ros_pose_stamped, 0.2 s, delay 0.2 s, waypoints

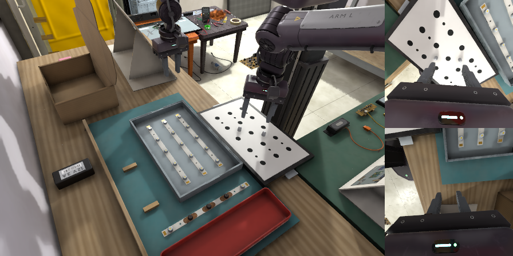R 413 -90 120, 0 0 -100, 99 11 0, 34. L 263 209 97, 6 1 -100, 78 -62 4, 64. Base. Camera 680 616 593, -31 -63 -71, -90 43 2
right_pose: {position: {x: 0.4128, y: -0.0898, z: 0.1197}, orientation: {x: -0.668, y: -0.744, z: 0.001, w: 0.001}}
right_gripper: {position: 0.0343}
left_pose: {position: {x: 0.2625, y: 0.2093, z: 0.0971}, orientation: {x: 0.899, y: 0.436, z: 0.028, w: 0.011}}
left_gripper: {position: 0.0636}
base: {forward: 0.0000, left: 0.0000, turn_left: 0.000}

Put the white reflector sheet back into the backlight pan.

right_pose: {position: {x: 0.4130, y: -0.0904, z: 0.1195}, orientation: {x: -0.668, y: -0.744, z: 0.001, w: 0.001}}
left_pose: {position: {x: 0.2631, y: 0.2098, z: 0.0721}, orientation: {x: 0.898, y: 0.438, z: 0.027, w: 0.014}}
left_gripper: {position: 0.1056}
base: {forward: -0.0002, left: 0.0005, turn_left: 0.001}
